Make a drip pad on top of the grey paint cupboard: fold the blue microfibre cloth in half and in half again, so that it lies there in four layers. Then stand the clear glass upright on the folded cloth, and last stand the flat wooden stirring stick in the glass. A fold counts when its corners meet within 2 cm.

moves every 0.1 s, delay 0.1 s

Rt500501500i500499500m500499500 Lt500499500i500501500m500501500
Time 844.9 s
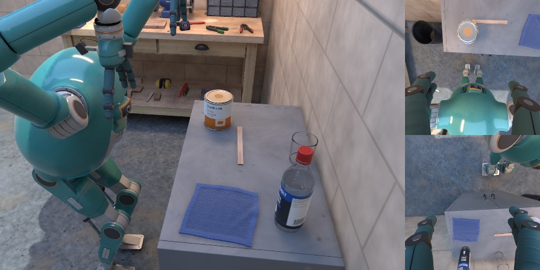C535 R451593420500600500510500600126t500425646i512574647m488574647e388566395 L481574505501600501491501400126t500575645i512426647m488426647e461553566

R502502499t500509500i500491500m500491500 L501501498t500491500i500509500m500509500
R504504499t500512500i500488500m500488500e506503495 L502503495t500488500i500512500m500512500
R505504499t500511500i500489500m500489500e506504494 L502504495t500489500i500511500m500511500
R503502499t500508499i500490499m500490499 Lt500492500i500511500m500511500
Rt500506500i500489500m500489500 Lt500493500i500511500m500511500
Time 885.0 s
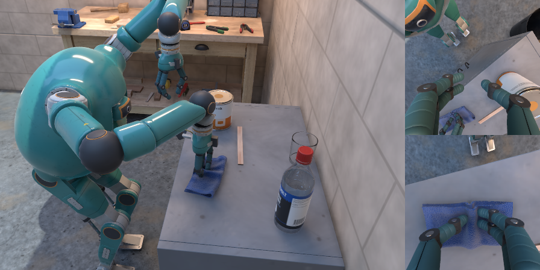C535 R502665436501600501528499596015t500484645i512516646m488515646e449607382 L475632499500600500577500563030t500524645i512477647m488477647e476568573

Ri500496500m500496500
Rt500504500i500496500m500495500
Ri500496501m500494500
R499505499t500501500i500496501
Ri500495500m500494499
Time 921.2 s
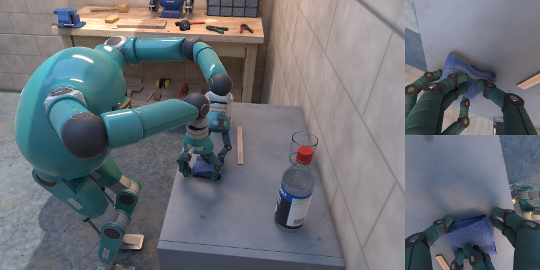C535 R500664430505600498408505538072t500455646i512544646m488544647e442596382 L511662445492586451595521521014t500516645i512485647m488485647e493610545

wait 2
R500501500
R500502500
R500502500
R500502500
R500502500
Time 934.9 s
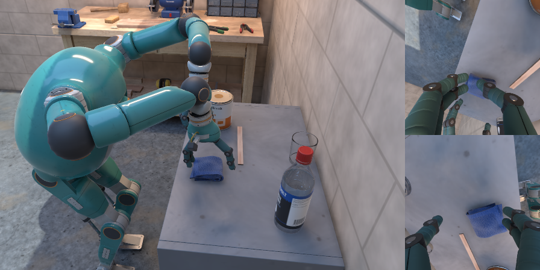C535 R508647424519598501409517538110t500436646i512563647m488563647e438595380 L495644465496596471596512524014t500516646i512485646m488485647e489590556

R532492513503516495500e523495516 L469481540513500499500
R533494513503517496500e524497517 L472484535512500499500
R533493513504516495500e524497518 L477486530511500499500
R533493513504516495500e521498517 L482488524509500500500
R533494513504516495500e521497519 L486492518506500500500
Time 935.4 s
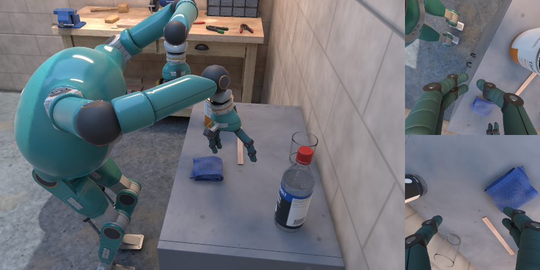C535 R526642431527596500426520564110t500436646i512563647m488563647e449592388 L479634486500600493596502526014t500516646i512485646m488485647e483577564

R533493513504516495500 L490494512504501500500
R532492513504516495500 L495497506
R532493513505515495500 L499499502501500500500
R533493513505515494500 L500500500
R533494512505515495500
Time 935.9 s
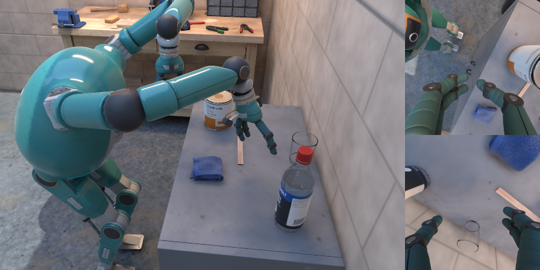C535 R546638439535594499453519586110t500436646i512563647m488563647e463591402 L475632492500600499597500526014t500516646i512485646m488485647e481574566

R532495512506515495500
R533497513506516495500
R533498512506515494500
R533499511506515494500
R532500511506514495500
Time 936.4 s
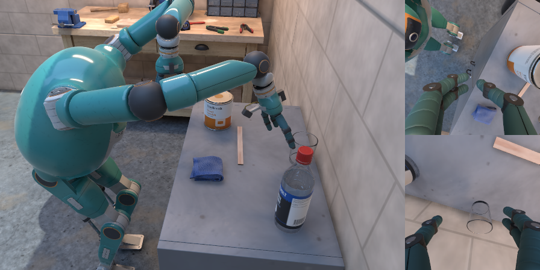C535 R562636445542591498479512597110t500436646i512563647m488563647e471593414 L475632491500600500597500526014t500516646i512485646m488485647e482574566

R530501511506513495500
R527502509505512495500
R523501507504510496500
R517501505503507497500
R511500504503505498500
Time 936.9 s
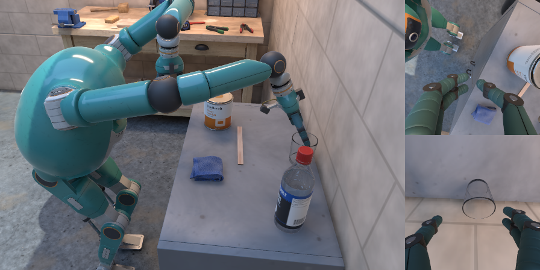C535 R578636451548587496503502600110t500436646i512563647m488563647e479598431 L475632491500600500597500526014t500516646i512485646m488485647e482574566

R506500502
hold
hold
hold
R501507503
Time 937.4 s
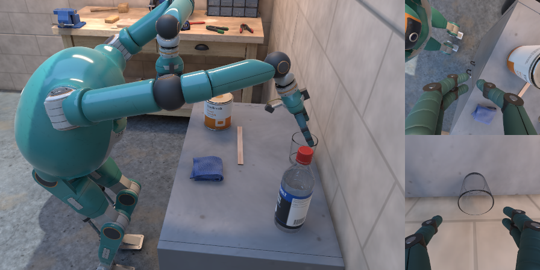C535 R581636452550587497507500600110t500436646i512563647m488563647e481599436 L475632491500600500597500526014t500516646i512485646m488485647e482574566

R502515507
R502523506
R501527501499500499500
R500526499
R499522500
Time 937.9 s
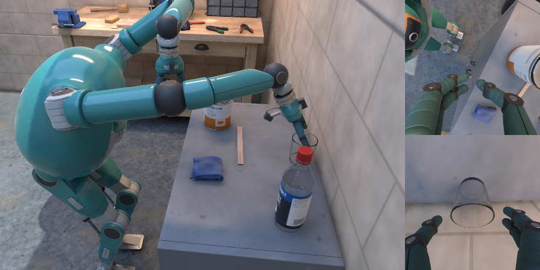C535 R581647453550586496507501600110t500436646i512563647m488563647e481604433 L475632491500600500597500526014t500516646i512485646m488485647e482574566

R500517501
R500512500
R500507500
R500502499
hold
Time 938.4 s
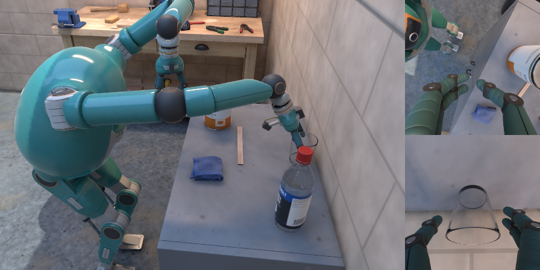C535 R581653453550586496507501600110t500436646i512563647m488563647e481606432 L475632491500600500597500526014t500516646i512485646m488485647e482574566

hold
Rt500505500i500496500m500497500
Rt500513500i500488500m500489500
Rm500489500
Ri500488500m500489500
Rt500504500i500488500m500489500
Rt500503500i500488500m500489500
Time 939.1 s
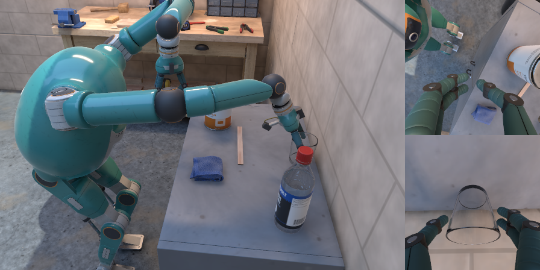C535 R581653454550586496507500600085t500448646i512549647m488550647e481606431 L475632491500600500597500526014t500516646i512485646m488485647e482574566

Rt500505500i500488500m500489500
Rt500508500i500494500m500488500
Rt500509500i500502500m500495500
Rt500500499i500498500m500499500
Rt500505500i500493499m500495499
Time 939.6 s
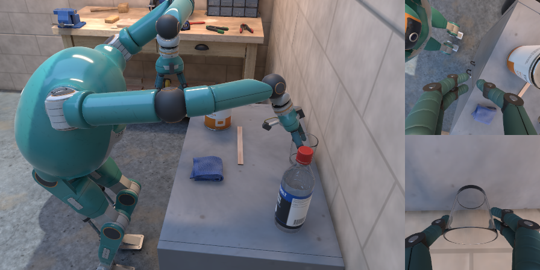C535 R581653454550586496507500600072t500452645i512541647m488541647e481606432 L475632491500600500597500526014t500516646i512485646m488485647e482574566

Rt500510500i500489499m500489499
Rt500512500
Rt500515499i500488499m500487499
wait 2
R500492500m500488498
R499483500
R496471500
R489466498
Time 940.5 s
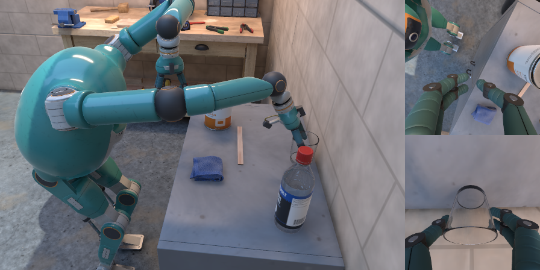C535 R581650454550586496507500600069t500453646i512538647m488539647e481605432 L475632491500600500597500526014t500516646i512485646m488485647e482574566

R477472496
R466484494e480477460
R459493492e476479457
R456497493e474483459
R455499493
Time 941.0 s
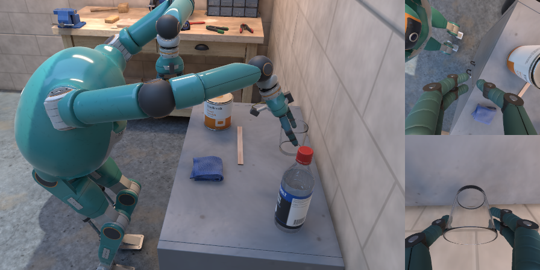C535 R565639450551586495508501600069t500453646i512538647m488539647e470592413 L475632491500600500597500526014t500516646i512485646m488485647e482574566

R456499492
R456499492501500501500
R457499493
R456499493
R456499492e472494476
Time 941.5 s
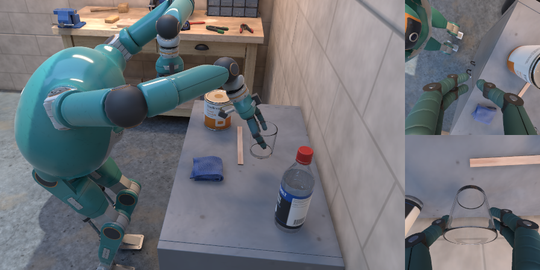C535 R544639446551586496508500600069t500453646i512538647m488539647e459589399 L475632491500600499597500526014t500516646i512485646m488485647e482574566

R456499492e471494478
R456499493
R456499493
R458499493
R463505494
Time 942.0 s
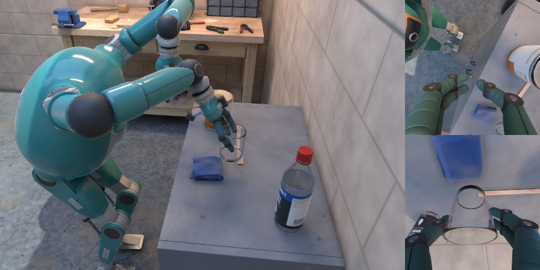C535 R518639442551586496508500600069t500453646i512538647m488539647e441588384 L475632491500600499597500526014t500516646i512485646m488485647e482574566

R470512495
R481517496
R491518498
R497516500
R499511500
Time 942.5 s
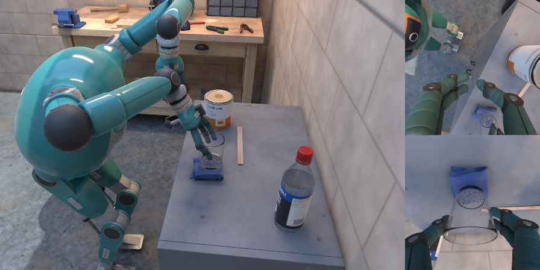C535 R506645440550586496508500600069t500453646i512538647m488539647e435591380 L475632491500600499597500526014t500516646i512485646m488485647e482574566

R500505500
R500502500
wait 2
Rt500514499
Rt500509501i500495500m500494500
Rt500496503i500509503m500506503
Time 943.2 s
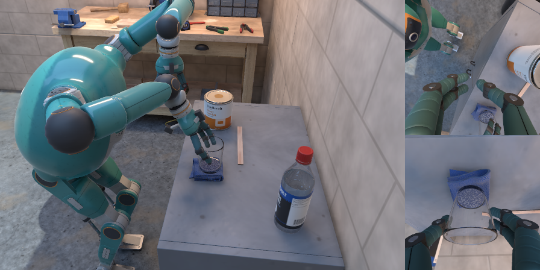C535 R506649440550586496508501600069t500453646i512538647m488539647e436592380 L475632491500600500597500526014t500516646i512485646m488485647e482574566

Rt500482502i500520502m500524502
Rt500474499i500532499m500530499
Rt500478498m500523498
Rm500513498
Rt500497499i500507498m500507498
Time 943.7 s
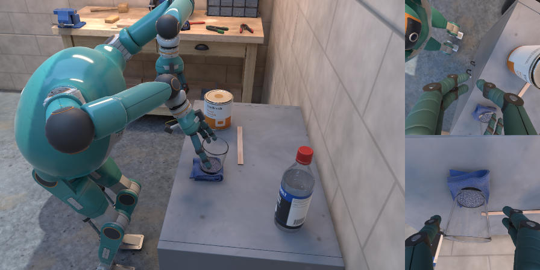C535 R506648440550586496508501600125t500427647i512569648m488568648e436592380 L475632491500600500597500526014t500516646i512485646m488485647e482574566

Rt500498499
hold
Rt500501499i500498500m500499500
Rt500510500i500489500m500490500
R500498500t500512500i500488500m500488500
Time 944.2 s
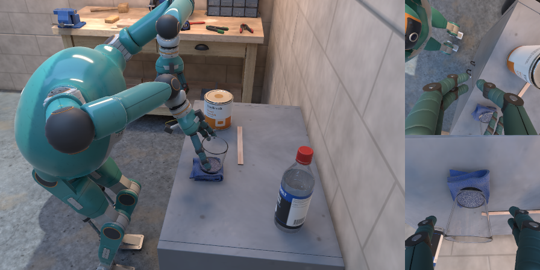C535 R506648440550586496508501600126t500426646i512572647m488572647e436592380 L475632491500600500597500526014t500516646i512485646m488485647e482574566

R500488500t500511500i500489500m500489500e497494501
R500476500t500508500i500489500m500489500e494490501
R504467502498496501500t500506500i500488500m500488500
R510464504495490504500t500506500i500488500m500489500
R517476507492483507500t500506500i500488498m500489499
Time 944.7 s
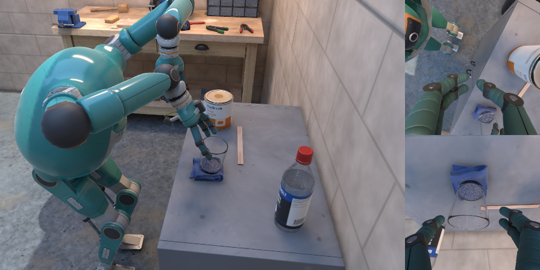C535 R507640440550587496505502600097t500441646i512554647m488555647e435588381 L475632491500600500597500526014t500516646i512485646m488485647e482574566

R520495510490478509500t500507500i500488493m500488494
R522508511489475510500t500508500i500487488m500488490
R523513511489474510500t500509499i500488486m500487485
R523515510490473510500t500509495i500489490m500489489e528500521
R522514511491472510500t500509492i500490495m500490494
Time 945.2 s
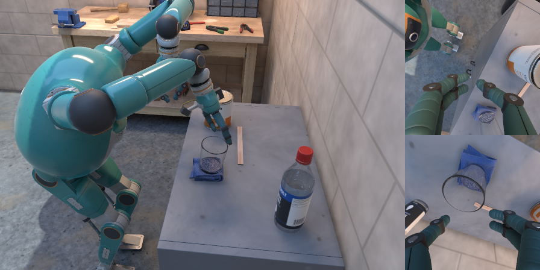C535 R518637446534594498459517590062t500453645i512532633m488533634e450586392 L475632491500600500597500526014t500516646i512485646m488485647e482574566

R522514511492472510500t500509488m500492498
R522515510493472510500t500512488i500495500
R521516509495471510500t500510491
R519517509496471510500t500508496i500499500
R514518507497472509500t500506499
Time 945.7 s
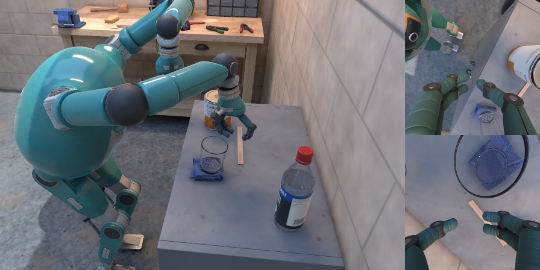C535 R529645451516599499417514554037t500470630i512523631m488523631e465591404 L475632491500600500597500526014t500516646i512485646m488485647e482574566

R510519505497474508500t500496503i500499500
R506519502498478507500t500504500i500499500
R503517501499481505500i500500499
R501513500500486504500i500501500
R500509500500490503500t500502499
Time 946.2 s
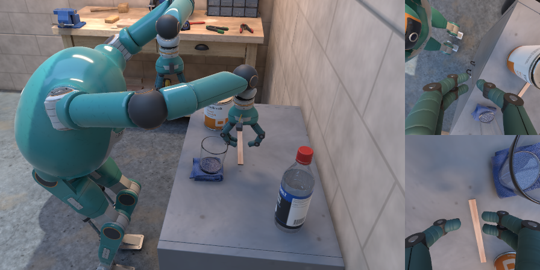C535 R533654453503600500402503517032t500474630i512522630m488523630e470597410 L475632491500600500597500526014t500516646i512485646m488485647e482574566

R500505500500494502500
hold
hold
R501489500t500498500i500502500m500502500
R501478500t500490501i500510502m500510502
